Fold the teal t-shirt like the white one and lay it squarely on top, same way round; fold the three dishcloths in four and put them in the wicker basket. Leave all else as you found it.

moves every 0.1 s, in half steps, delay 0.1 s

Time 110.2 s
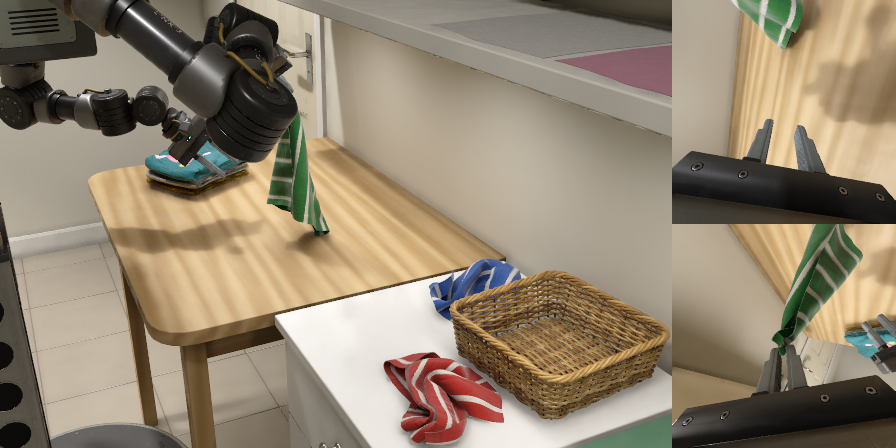C524 R474591619540557572419558499009e469572510 L438644657571570510433571477031e326607671

hold
hold
hold
hold
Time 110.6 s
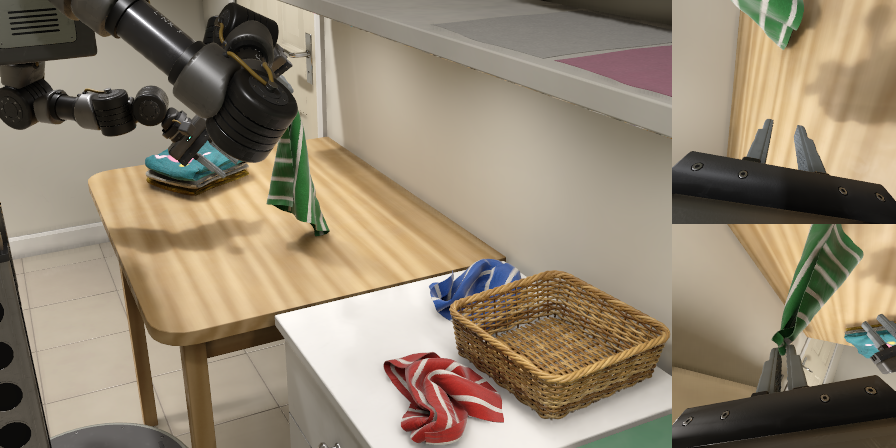C524 R474591619540557572419558499009e469572510 L438644657571570510433571477031e326607671

hold
hold
hold
hold
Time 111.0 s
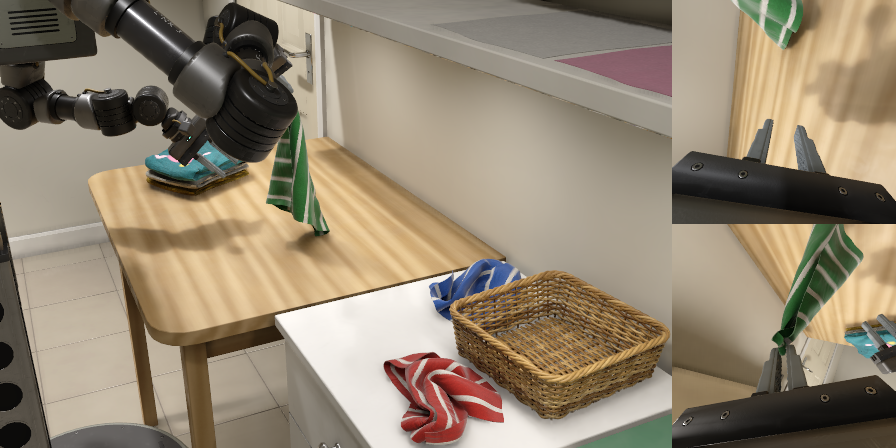C524 R473591619540557572419558499009e469572510 L438644657571570510433571477031e326607671

hold
hold
hold
hold
